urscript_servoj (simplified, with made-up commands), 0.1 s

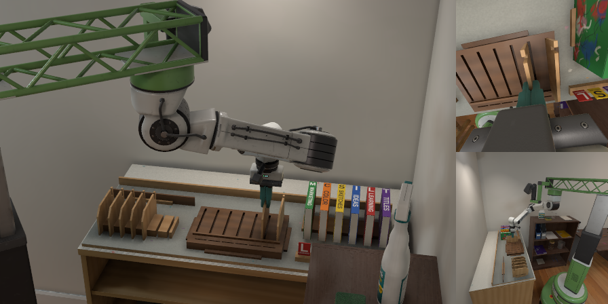R joints 22 75 -118 113 65 -71 46, 723 212 133, -1 0 -100, 79 -61 0, 5. Torso joints 589. Base. Camera -151 -1291 1260, 39 79 -48, 89 -45 0
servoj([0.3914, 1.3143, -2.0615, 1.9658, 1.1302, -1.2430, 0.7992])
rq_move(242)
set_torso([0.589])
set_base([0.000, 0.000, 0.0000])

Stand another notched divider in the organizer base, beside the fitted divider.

servoj([0.3935, 1.3101, -2.0645, 1.9519, 1.1264, -1.2381, 0.7884])
rq_move(255)
set_base([0.000, 0.000, 0.0001])
